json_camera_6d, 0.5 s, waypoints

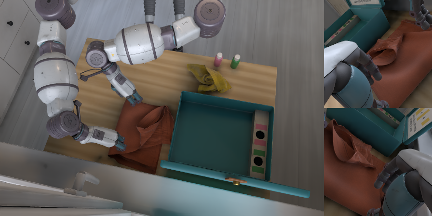R -210 145 1062, 4 38 92, 97 19 -12, 46, tips 21 25 153, 30 91 155, 6 91 154. L -154 -43 1134, 4 39 92, -82 -51 25, 46, tips 21 -25 153, 30 -91 154, 6 -91 154. Camera 1873, -4 -37 -93
{"right": {"position": [-0.210, 0.145, 1.062], "rotation": [0.225, -0.903, 0.367, 0.973, 0.193, -0.123], "gripper": 0.046, "thumb": [0.021, 0.025, 0.153], "index": [0.030, 0.091, 0.155], "middle": [0.006, 0.091, 0.154]}, "left": {"position": [-0.154, -0.043, 1.134], "rotation": [-0.571, 0.766, -0.294, -0.820, -0.514, 0.252], "gripper": 0.046, "thumb": [0.021, -0.025, 0.153], "index": [0.030, -0.091, 0.154], "middle": [0.006, -0.091, 0.154]}}

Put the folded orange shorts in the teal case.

{"right": {"position": [-0.209, 0.165, 1.106], "rotation": [0.225, -0.902, 0.368, 0.974, 0.193, -0.122], "gripper": 0.046, "thumb": [0.021, 0.025, 0.153], "index": [0.030, 0.091, 0.155], "middle": [0.006, 0.092, 0.154]}, "left": {"position": [-0.158, -0.023, 1.181], "rotation": [-0.405, 0.851, -0.336, -0.913, -0.359, 0.193], "gripper": 0.046, "thumb": [0.022, -0.025, 0.153], "index": [0.030, -0.091, 0.154], "middle": [0.006, -0.091, 0.154]}}
